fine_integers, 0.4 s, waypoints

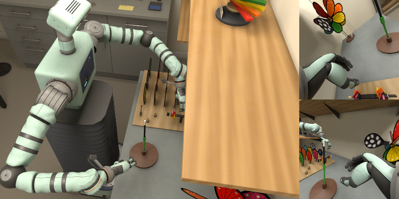R 334 -342 1025, 5 69 -72, 96 18 23, 26, tips 13 20 104, 20 59 106, 5 58 105. L 546 40 975, 0 0 -100, -45 89 0, 34, tips 12 -16 105, 20 -63 105, 5 -63 105. Base. Camera 468 -821 1994, -7 65 -75, 99 14 3
33378,-34219,102474,-15600,-20605,-8718,2552,1271,2027,10431,1988,5851,10555,537,5829,10480,54632,4050,97510,7345,-30538,-38,3411,1246,-1591,10475,1995,-6252,10505,542,-6274,10538,0,0,0

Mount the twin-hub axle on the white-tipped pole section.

33398,-34256,102442,-15598,-20602,-8714,2491,1279,2013,10433,1985,5821,10514,534,5849,10487,57286,8918,87401,6861,-30643,-127,3477,1267,-1596,10440,2071,-6221,10569,537,-6244,10533,-1,-6,-3
